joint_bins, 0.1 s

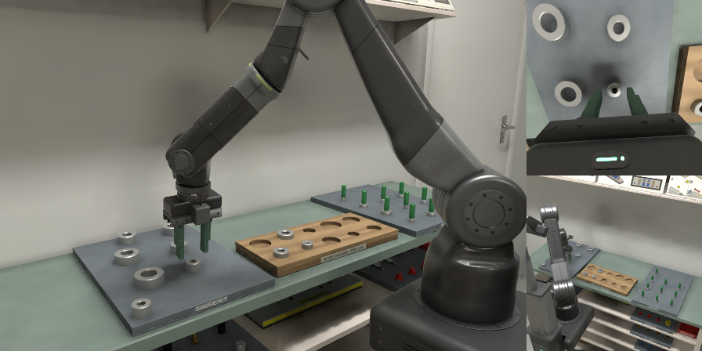R joints -39 44 89 -9 42 51, 517 265 68, 13 -2 -99, -9 -100 1, 45. Torso joints 501. Base. Camera -213 694 420, 74 -64 -23, -65 -76 0

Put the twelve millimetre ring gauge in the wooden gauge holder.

128 128 128 128 128 128 104 128 128 128 128
